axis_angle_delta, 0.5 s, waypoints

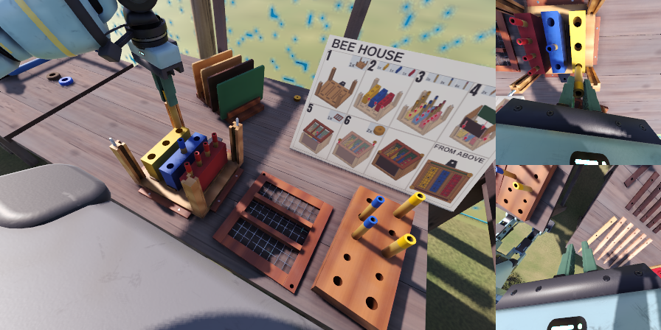R 436 -359 297, 1 3 -100, 73 -69 -1, 14. L 481 403 186, -2 -1 -100, 25 97 -1, 17. Base. Head 29 52. Camera 188 36 482, 55 30 -78, 48 -88 0

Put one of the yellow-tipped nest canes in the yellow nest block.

right position: 0.2 -0.5 0.5; rotation: -0.81 0.39 -0.44 1.8
left position: -0.1 0.0 -0.5; rotation: 0.21 -0.53 -0.82 0.1; gripper: 0.0
base: 0.0 0.0 0.0
